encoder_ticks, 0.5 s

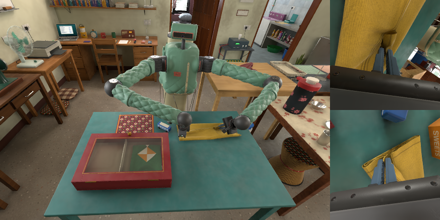R joints 95 34 -99 98 -68 90 -19, 728 -69 26, -35 5 -94, -93 13 35, 5. L joints 94 49 -100 101 127 -96 -20, 677 223 30, -59 -21 -78, -73 -26 63, 7. Torso joints 479. Base. Camera 1438 -239 813, -77 6 -63, 5 100 3
3128,2430,926,3165,1276,3070,1832,5,3112,2608,912,3193,3496,959,1824,7,479,0,0,2048

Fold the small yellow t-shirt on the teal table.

3126,2427,926,3157,1275,3072,1827,2,3108,2606,912,3184,3494,958,1818,4,479,0,0,2048
